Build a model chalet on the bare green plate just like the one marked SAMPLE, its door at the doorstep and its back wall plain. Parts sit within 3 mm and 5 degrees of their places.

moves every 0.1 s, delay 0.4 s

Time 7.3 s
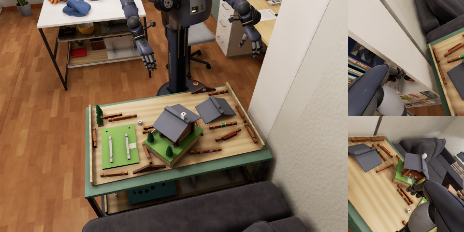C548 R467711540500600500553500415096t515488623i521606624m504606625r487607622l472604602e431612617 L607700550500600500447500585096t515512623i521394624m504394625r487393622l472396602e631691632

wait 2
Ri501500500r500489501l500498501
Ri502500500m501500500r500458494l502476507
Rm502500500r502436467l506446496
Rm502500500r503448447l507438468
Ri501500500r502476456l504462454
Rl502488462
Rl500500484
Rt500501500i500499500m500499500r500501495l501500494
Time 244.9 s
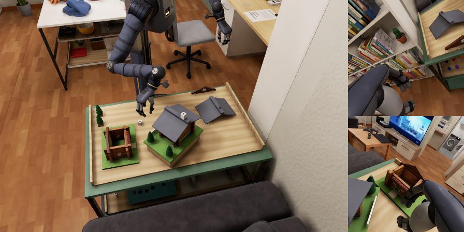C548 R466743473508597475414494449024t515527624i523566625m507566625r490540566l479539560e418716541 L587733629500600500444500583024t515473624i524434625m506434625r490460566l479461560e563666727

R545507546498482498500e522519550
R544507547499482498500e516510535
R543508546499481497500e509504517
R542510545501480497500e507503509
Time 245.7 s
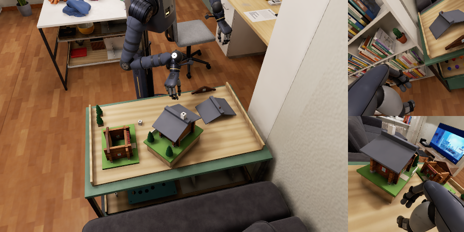C548 R509749514524594475452489413024t515527624i523566625m507566625r490540566l479539560e432727562 L587733629500600500444500583024t515473624i524434625m506434625r490460566l479461560e563666727

R540519542504478497500e516504492
R538520539504479498500e520503483
R533518533504482498500e519501483
R527516526503485498500e514501490
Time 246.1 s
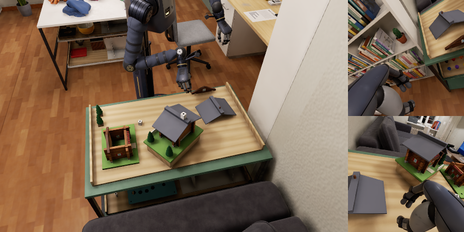C548 R528754534534593487480494402024t515527624i523566625m507566625r490540566l479539560e437728560 L587733629500600500444500583024t515473624i524434625m506434625r490460566l479461560e563666727

R519512518502489499500
R512507512501493499500
R506503506501496499500
hold
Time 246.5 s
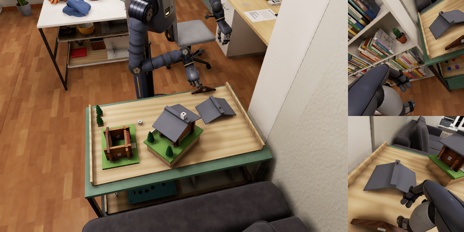C548 R545762551539592503510499401024t515527624i523566625m507566625r490540566l479539560e446730555 L587733629500600500444500583024t515473624i524434625m506434625r490460566l479461560e563666727

hold
hold
hold
hold
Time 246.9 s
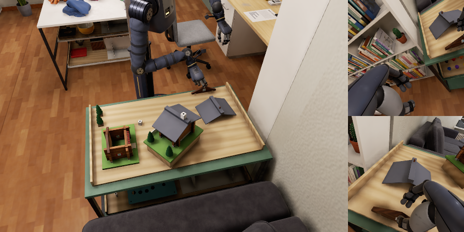C548 R551765558540591508522500402024t515527624i523566625m507566625r490540566l479539560e449730555 L587733629500600500444500583024t515473624i524434625m506434625r490460566l479461560e563666727

R500508500
R500515501500500501500
R500518501
R500517500t500504500i500496500m500495500
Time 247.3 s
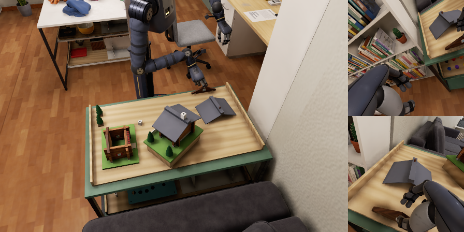C548 R551766558540591509522500403024t515527624i523566625m507566625r490540566l479539560e449730555 L587733628500600500444500583024t515473624i524434625m506434625r490460566l479461560e563666727

R499513500
R499508500t500504500i500495500m500495500
R500504500t500504500i500495500m500494500
Rt500504500i500495500m500495500
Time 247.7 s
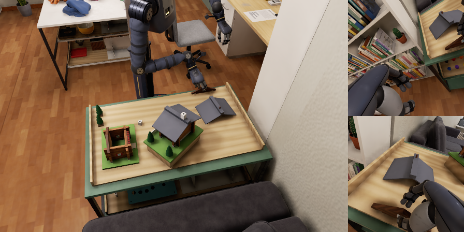C548 R551771558539592509522500403024t515527624i523566625m507566625r490540566l479539560e449730555 L587733629500600500444500583024t515473624i524434625m506434625r490460566l479461560e563666727

Rt500504500i500495500m500496500
Rt499500500i500499500m500499499
R500499500t500506498i500498499m499496498r500500499l500501499
R500491500t501513496i499495498m499494497r500500497l500500497e501500496
